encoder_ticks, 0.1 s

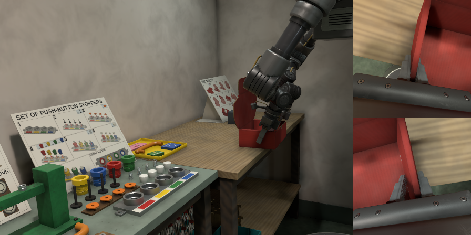R joints 45 29 -109 105 -32 -68 -45, 360 -165 777, 41 -1 -91, 3 -100 2, 27. L joints 31 16 -87 97 -49 -78 -44, 353 67 778, 40 3 -92, 3 -100 -2, 9. Torso joints 889. Base. Camera -69 1464 1160, 51 -84 -18, -86 -51 -5
2561,2379,812,3242,1678,1269,1539,27,2406,2236,1061,3148,1495,1157,1542,9,889,0,0,2048

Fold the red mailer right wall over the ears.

2548,2380,845,3241,1621,1255,1558,18,2401,2224,1061,3125,1486,1146,1536,1,888,0,0,2048
